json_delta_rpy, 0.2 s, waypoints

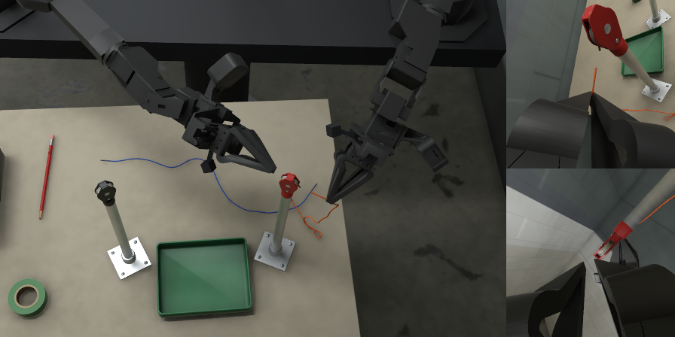R 591 83 312, 60 79 12, -41 43 -80, 12. L 622 182 273, 68 -44 -59, -64 4 -77, 2. Camera 1031 22 1178, -45 4 -89, 1 100 4

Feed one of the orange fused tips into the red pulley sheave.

{"right": {"position": {"x": 0.0, "y": 0.1, "z": -0.1}, "rotation": {"roll": -0.1, "pitch": 0.1, "yaw": 0.0}}, "left": {"position": {"x": -4.5, "y": -6.0, "z": -2.6}, "rotation": {"roll": -0.1, "pitch": 0.7, "yaw": -0.2}}}
